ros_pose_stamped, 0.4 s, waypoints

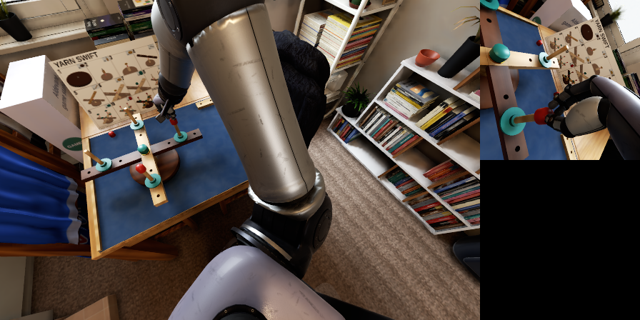R 541 -246 235, 2 -10 -100, 99 11 1, 6, tips 13 31 103, 20 50 105, 5 49 105, -8 34 55. Base. Head -52 59. Camera 93 -54 667, 32 -40 -86, -78 -62 0
pose: {position: {x: 0.5414, y: -0.2458, z: 0.2351}, orientation: {x: 0.667, y: 0.744, z: -0.030, w: 0.039}}
gripper: {position: 0.0055}
thumb: {thumb_x: 0.0129, thumb_y: 0.0312, thumb_z: 0.1034}
index: {index_x: 0.0196, index_y: 0.0498, index_z: 0.1050}
middle: {middle_x: 0.0052, middle_y: 0.0488, middle_z: 0.1046}
ring: {ring_x: -0.0083, ring_y: 0.0343, ring_z: 0.0551}
base: {forward: 0.0000, left: 0.0000, turn_left: 0.000}
head: {pan: -0.902, tilt: 1.033}

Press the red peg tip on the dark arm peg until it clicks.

pose: {position: {x: 0.5382, y: -0.2510, z: 0.2161}, orientation: {x: 0.666, y: 0.744, z: -0.031, w: 0.039}}
gripper: {position: 0.0000}
thumb: {thumb_x: 0.0138, thumb_y: 0.0379, thumb_z: 0.1015}
index: {index_x: 0.0194, index_y: 0.0447, index_z: 0.1041}
middle: {middle_x: 0.0052, middle_y: 0.0450, middle_z: 0.1037}
ring: {ring_x: -0.0083, ring_y: 0.0343, ring_z: 0.0522}
head: {pan: -0.902, tilt: 1.031}
